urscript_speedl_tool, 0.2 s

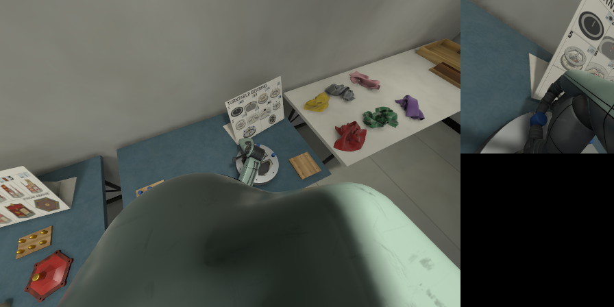R 79 856 457, 0 100 4, -15 -4 99, 7, tips 23 37 127, 25 72 130, 8 54 76, -14 52 68. Base. Camera 1678, 0 89 47, 100 0 0

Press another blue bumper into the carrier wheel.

speedl(in_tool([0.001, 0.003, -0.015, 0.00, 0.00, 0.00]), a=5)
rq_move(241)
set_thumb([-0.001, -0.050, 0.015])
set_index([-0.005, 0.050, 0.020])
set_middle([0.000, 0.000, 0.000])
set_ring([0.000, 0.000, 0.000])
set_base([0.000, 0.000, 0.00])
